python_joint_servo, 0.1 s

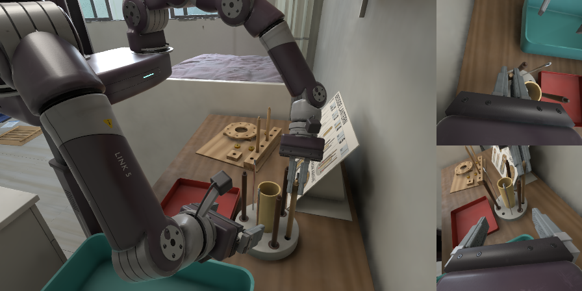R joints 13 57 57 31 -118 -67 -142, 508 -109 226, 5 82 -57, 100 -7 -1, 94. L joints 1 69 24 52 61 46 51, 581 55 210, 13 -63 -77, -98 -19 0, 13. Torso joints 905. Base. Camera 666 -402 598, -46 72 -52, 86 51 -4
right.servo_j([0.233, 0.995, 0.998, 0.548, -2.063, -1.168, -2.484])
right.gripper.move(0.094)
left.servo_j([0.015, 1.201, 0.419, 0.906, 1.072, 0.805, 0.898])
left.gripper.move(0.013)
torso.move(0.905)
base.move(0.000, 0.000, 0.000)

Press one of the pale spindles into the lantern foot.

left.servo_j([0.013, 1.218, 0.414, 0.895, 1.064, 0.802, 0.900])
left.gripper.move(0.000)
